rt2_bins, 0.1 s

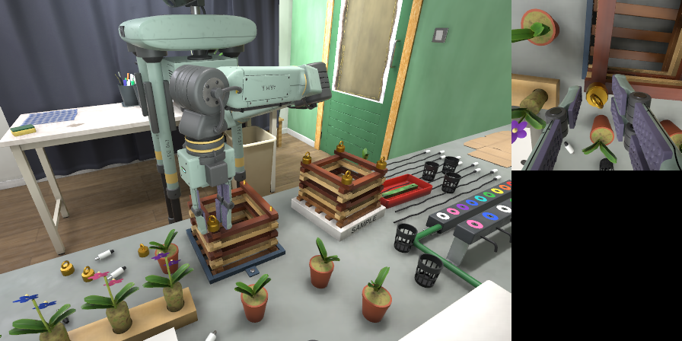R 669 -167 138, 0 0 -100, -9 100 0, 32. Base. Camera 1097 -297 471, -79 41 -46, 47 88 -1

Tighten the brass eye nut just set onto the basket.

0 128 128 128 128 128 173 186 128 128 128
